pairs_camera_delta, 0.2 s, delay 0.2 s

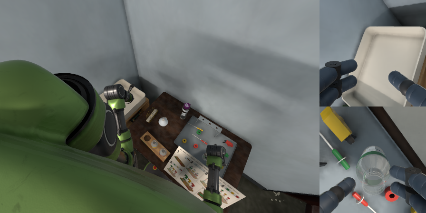R 373 350 856, 0 52 85, -95 25 -15, 44, tips 0 -31 145, 12 30 147, -12 30 146. L -233 -92 794, -31 -29 91, 72 55 42, 40, tips 0 29 145, 12 -28 146, -12 -27 147. Base. Camera 1043, 0 -52 -86

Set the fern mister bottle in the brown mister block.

R: position x=+0 y=+0 z=+0 grip=-16 thumb thumb_x=+0 thumb_y=+9 thumb_z=+0 index index_x=+0 index_y=-10 index_z=+0 middle middle_x=+0 middle_y=-7 middle_z=+0 | L: position x=+0 y=+0 z=+0 grip=+1 thumb thumb_x=+0 thumb_y=+0 thumb_z=+0 index index_x=+0 index_y=+0 index_z=+0 middle middle_x=+0 middle_y=+0 middle_z=-1 | base forward=+0 left=+0 turn_left=+0.0
